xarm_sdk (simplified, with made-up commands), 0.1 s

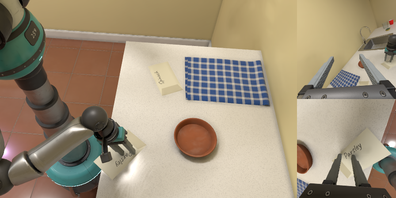R 359 -200 23, 32 2 -95, -94 -5 -32, 30. L 343 200 394, 71 -70 -7, -67 -63 -39, 80. Camera 448 -529 829, -4 56 -83, 100 8 1
right.set_servo_cartesian([358.8, -200.2, 22.6, -161.0, -0.1, -87.0])
right.set_gripper_position(316)
left.set_servo_cartesian([342.5, 200.4, 394.0, -99.9, -66.4, -125.8])
left.set_gripper_position(850)

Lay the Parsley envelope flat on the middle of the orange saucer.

right.set_servo_cartesian([355.9, -201.1, 17.2, -161.7, -0.1, -87.1])
right.set_gripper_position(326)
left.set_servo_cartesian([342.8, 199.9, 394.0, -100.0, -66.3, -125.7])
